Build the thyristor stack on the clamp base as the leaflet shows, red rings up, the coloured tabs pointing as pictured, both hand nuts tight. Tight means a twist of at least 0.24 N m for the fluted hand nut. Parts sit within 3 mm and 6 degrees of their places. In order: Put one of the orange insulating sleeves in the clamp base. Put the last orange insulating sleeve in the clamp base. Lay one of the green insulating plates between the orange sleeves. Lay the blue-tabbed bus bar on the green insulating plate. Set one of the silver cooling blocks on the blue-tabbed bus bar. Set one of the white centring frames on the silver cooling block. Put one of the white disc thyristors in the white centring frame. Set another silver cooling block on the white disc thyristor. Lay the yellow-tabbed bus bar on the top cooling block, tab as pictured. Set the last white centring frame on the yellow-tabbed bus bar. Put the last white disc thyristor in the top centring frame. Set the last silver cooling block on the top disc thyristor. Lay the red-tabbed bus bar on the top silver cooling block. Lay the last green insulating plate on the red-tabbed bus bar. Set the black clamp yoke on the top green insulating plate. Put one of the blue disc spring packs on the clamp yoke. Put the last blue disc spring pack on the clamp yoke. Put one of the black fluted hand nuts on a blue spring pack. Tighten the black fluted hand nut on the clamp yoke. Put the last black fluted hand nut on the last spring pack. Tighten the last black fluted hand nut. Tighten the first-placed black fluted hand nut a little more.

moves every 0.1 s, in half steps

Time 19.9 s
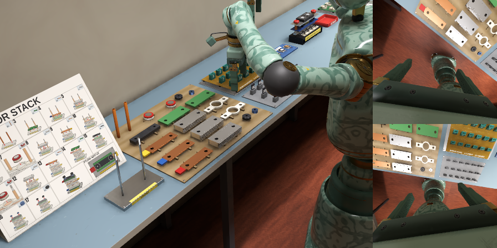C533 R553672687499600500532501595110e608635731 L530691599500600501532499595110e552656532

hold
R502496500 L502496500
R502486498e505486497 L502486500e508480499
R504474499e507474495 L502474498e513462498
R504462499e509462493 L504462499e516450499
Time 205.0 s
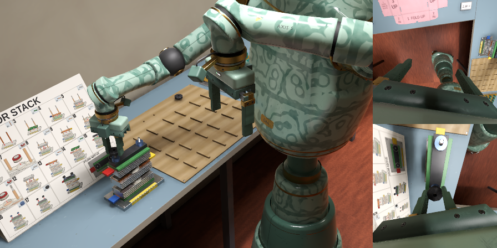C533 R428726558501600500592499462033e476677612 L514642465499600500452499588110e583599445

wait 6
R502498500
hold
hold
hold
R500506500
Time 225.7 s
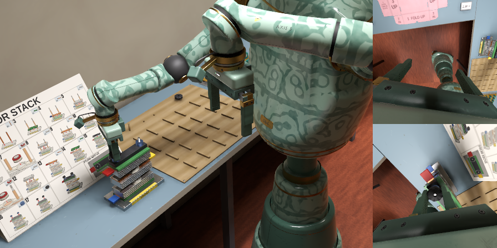C533 R428729558501600500468501595033e480681608 L513642465499600500452499588110e583599445

R505498505504616503500
R506498503504616501500
R506498503502616500500
R506498501502616500500e513510482
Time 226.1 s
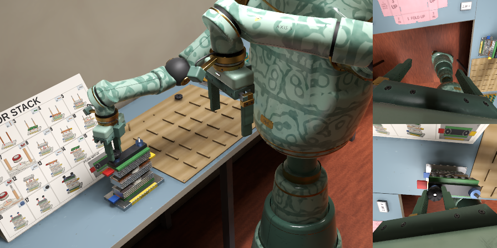C533 R428729558501600500550500587033e482683606 L513642465499600500452499588110e583599445

R506498501502614500500
R504498501502616500500
R504498499500608500500
R504498499500570500500
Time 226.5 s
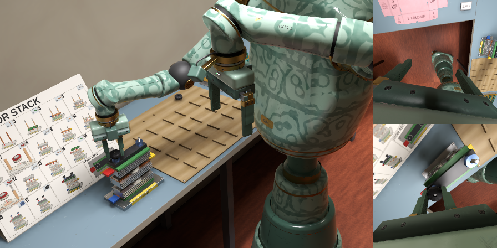C533 R428729558501600500597499526033e484685603 L514642465499600500452499588110e583599445

hold
hold
hold
R504498499500456500515
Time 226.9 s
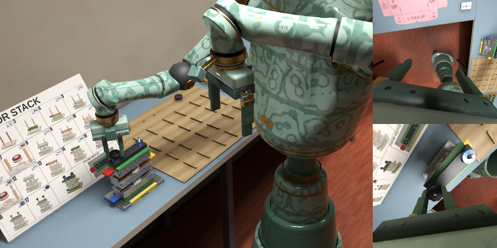C533 R428729558501600500597499523033e485685602 L513642465499600500452499588110e583599445

R504498499500412500500
R502498500502390498500
R500498500502390498500
R500498502500392498500
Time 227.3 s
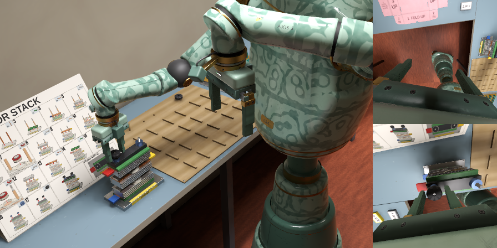C533 R429729558501600501553499585048e483684604 L514642465499600500452499588110e583599445

R500498500500392498500
R500498500500392500500
R502500502500392500500
R502500502500394498500
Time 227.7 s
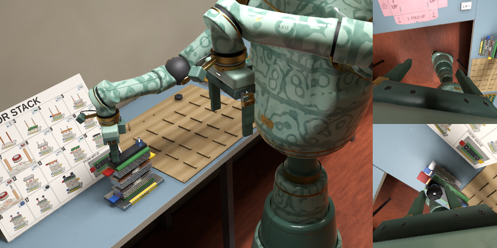C533 R429729558500600501477499597048e481683607 L514642465499600500452499588110e583599445

R500500500500392498500
R500500500500392498500
R502500500500400498500
R500498500500436500500
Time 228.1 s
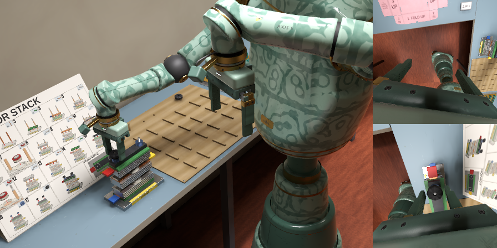C533 R429729558500600501418499557048e480681608 L514642465499600500452499588110e583599445

R500498500500482500460
R500498502500540500460
R502498500500586502460
R502498500500608502490
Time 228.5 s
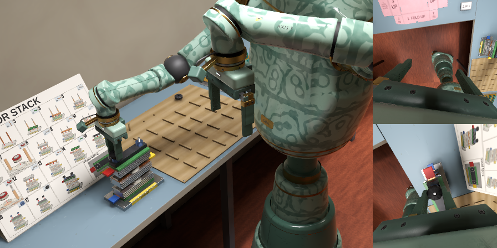C533 R429729558500600501444499583033e480682608 L514642465499600500452499588110e583599445

R500498500500610502490
R500498502500610502490
R500498502500610502500
R500498502500610500500
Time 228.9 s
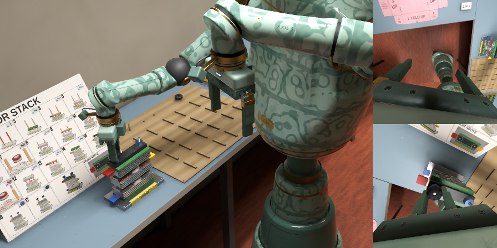C533 R429729558501600501520499598033e482683606 L514642465499600500452499588110e583599445

R500498502500608500500
R500498502500610502500
R502498502500604502500
R502498502500566502500
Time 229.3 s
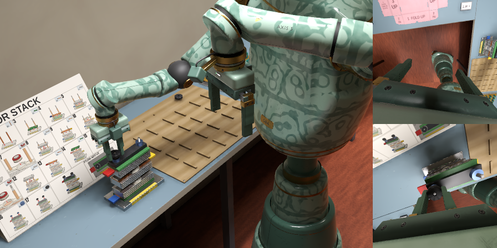C533 R429729557502600500582499558033e483684603 L513642465499600500452499588110e583599445

hold
hold
hold
R501498504500500502517
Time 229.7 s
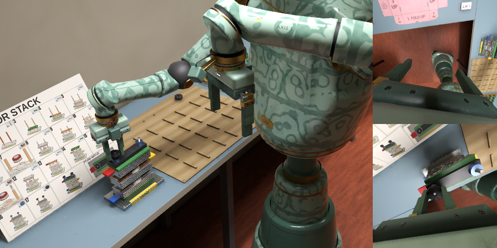C533 R429729558502600500584499554035e484685603 L513642465499600500452499588110e583599445

hold
hold
hold
R502482502500490500500
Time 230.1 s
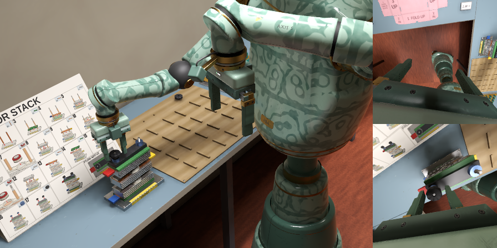C533 R429729558501600500584499554050e484685603 L514642465499600500452499588110e583599445

R504452511500474500500
R506440521500452500503e489494518
R508456534502428498500e488496534
R512476547502414498500e483496562
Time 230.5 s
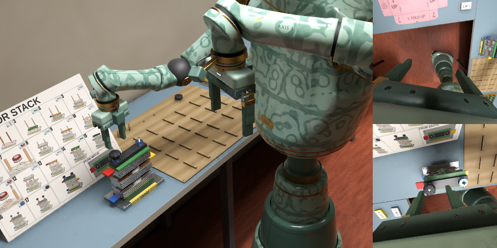C533 R430719563500600501555499583053e482684607 L514642465499600501452499588110e583599445

R516490560500408498500e480490594
R523504581500416498500e486486617
R531520605501430496500
R536530620501446496500
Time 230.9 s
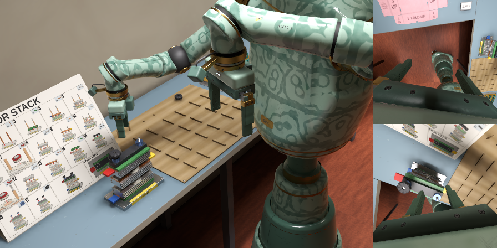C533 R435721582500600501503499600053e481684630 L514642465499600501452499588110e583599445

R536536622500464498500
R534538623500474498500e559518606
R534538623500478498500e565514596
R534538623500478498500e570506591
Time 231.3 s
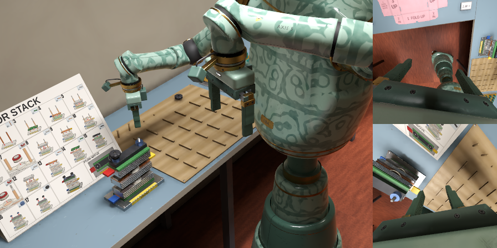C533 R442728607500600501483499599053e494687652 L514642465499600501452499588110e583599445

R534538622500478498500e573500586
R534538623500476500500e576498578
R534538622500478500500e578496566
R532536619500478500500e576496554
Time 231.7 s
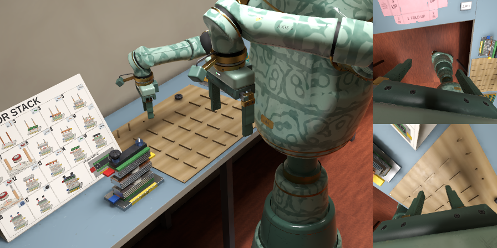C533 R450736633500600500467500595053e510687669 L514642465499600501452499588110e583599445

R532536621502478500500e574498543
R532538621502478498500e572500533
R532538621500478498500
R532540621500478500500
